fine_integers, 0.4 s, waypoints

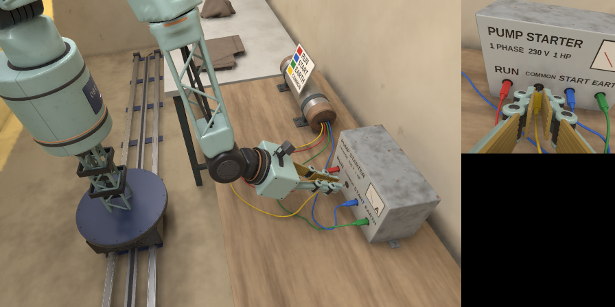R 856 -538 69, 85 1 -53, 1 -100 0, 12. Camera 553 -990 740, 5 68 -73, 99 -15 -8
85580,-53756,6899,-27396,-149,-15276,1159

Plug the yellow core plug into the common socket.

86477,-53757,6907,-27150,-130,-15669,0
